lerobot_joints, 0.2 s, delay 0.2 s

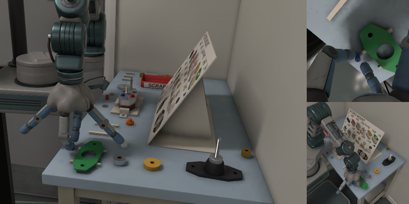R joints -29 116 24 114 0 42 9, 220 -278 29, 0 0 -100, -11 -99 0, 21, tips 0 -20 158, 124 0 139, 0 20 158, -124 0 139. Torso joints 596. Base. Camera 378 -987 430, 6 93 -37, 100 -3 7
{"j1.pos": -28.6, "j2.pos": 116.2, "j3.pos": 24.5, "j4.pos": 114.0, "j5.pos": 0.2, "j6.pos": 41.7, "j7.pos": 8.6, "grip.pos": 13, "thumb_x.pos": 0.0, "thumb_y.pos": -20.1, "thumb_z.pos": 157.8, "index_x.pos": 123.6, "index_y.pos": 0.0, "index_z.pos": 138.5, "middle_x.pos": 0.0, "middle_y.pos": 20.4, "middle_z.pos": 157.7, "ring_x.pos": -123.6, "ring_y.pos": 0.0, "ring_z.pos": 138.6, "t1.pos": 595.8, "forward.pos": 0.0, "left.pos": 0.0, "turn_left.pos": 0.0}

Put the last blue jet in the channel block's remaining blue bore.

{"j1.pos": -28.6, "j2.pos": 116.2, "j3.pos": 25.0, "j4.pos": 114.3, "j5.pos": 0.1, "j6.pos": 40.8, "j7.pos": 8.6, "grip.pos": 9, "thumb_x.pos": 0.0, "thumb_y.pos": -14.1, "thumb_z.pos": 157.8, "index_x.pos": 123.8, "index_y.pos": 0.0, "index_z.pos": 138.8, "middle_x.pos": 0.0, "middle_y.pos": 15.4, "middle_z.pos": 157.6, "ring_x.pos": -123.4, "ring_y.pos": 0.0, "ring_z.pos": 138.9, "t1.pos": 595.8, "forward.pos": 0.1, "left.pos": 0.0, "turn_left.pos": 0.0}
